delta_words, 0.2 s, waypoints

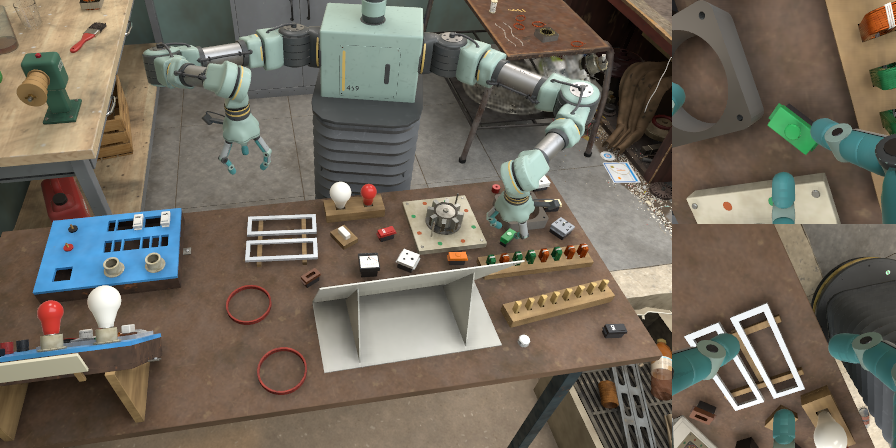R -225 898 1056, 2 100 1, 74 -2 67, 72, tips 0 -44 147, 38 22 146, -38 22 147. L 472 1033 959, 20 95 23, 34 15 -93, 79, tips 0 30 147, 71 -41 146, -26 -16 146. Base. Camera 1903, 0 73 68, 100 -1 0

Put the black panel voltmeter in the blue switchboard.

R right 0 open 1t500500500i499500500m500500500 L left 1 down 2 near 1 tipnear 1 cw 15 tipleft 6 close 10t500500500i488507501m501501500 B500500500
